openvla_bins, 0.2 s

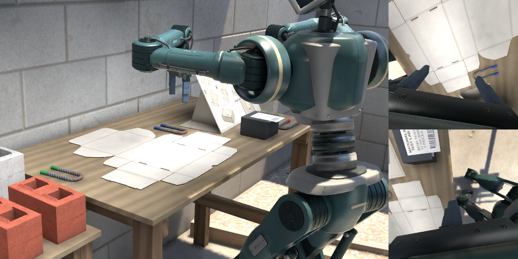R 265 -118 1771, -4 95 31, 89 17 -41, 0. L -55 -120 1790, -4 95 30, -40 -29 87, 110. Base. Camera 1398, 4 -95 -30

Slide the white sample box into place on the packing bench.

128 128 128 128 128 128 1 128 128 128 128 128 128 255 123 141 143
